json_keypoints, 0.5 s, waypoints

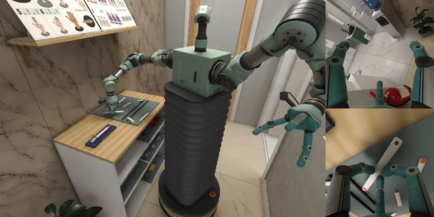R 365 -535 38, 2 -1 -100, -48 -88 0, 15, tips 0 -20 133, 10 8 131, -11 8 131. L 249 523 392, 90 -12 -41, -26 -92 -30, 142, tips 0 82 147, 71 -41 147, -71 -41 147. Base. Camera 761 600 732, -53 -68 -51, -78 63 -1
{"right": {"points": [363.1, -534.6, 157.6, 373.4, -520.0, 37.6, 356.6, -550.6, 37.5], "thumb": [0.0, -19.8, 132.6], "index": [10.3, 7.8, 131.1], "middle": [-11.3, 7.8, 130.8]}, "left": {"points": [141.1, 537.7, 441.7, 228.2, 448.4, 368.1, 270.8, 597.1, 416.5], "thumb": [0.0, 82.0, 146.6], "index": [71.1, -41.0, 146.5], "middle": [-71.1, -41.0, 146.5]}, "base": [0.0, 0.0, 0.000]}

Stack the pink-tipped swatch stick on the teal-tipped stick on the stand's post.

{"right": {"points": [433.2, -427.9, 188.8, 461.9, -431.4, 71.9, 461.6, -451.9, 74.3], "thumb": [0.0, -17.0, 130.6], "index": [10.1, 6.0, 129.9], "middle": [-10.5, 6.1, 129.9]}, "left": {"points": [141.1, 537.8, 441.6, 228.1, 448.4, 368.1, 270.8, 597.1, 416.4]}, "base": [0.2, 0.1, 0.000]}
